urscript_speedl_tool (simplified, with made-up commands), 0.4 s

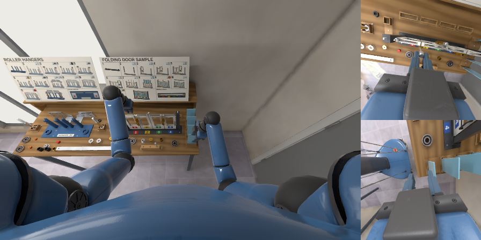R 84 739 335, -31 95 0, -1 0 100, 36. L -316 657 480, 0 96 27, 100 0 1, 12. Base. Head 0 58. Camera 956, 0 85 53, 100 0 0

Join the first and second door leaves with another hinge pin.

right: speedl(in_tool([0.000, 0.000, 0.000, 0.00, 0.00, 0.00]), a=5)
right: rq_move(158)
left: speedl(in_tool([-0.006, 0.000, 0.020, 0.00, 0.00, 0.00]), a=5)
left: rq_move(254)
set_base([0.000, 0.000, 0.000])
set_head([0.00, 0.00])
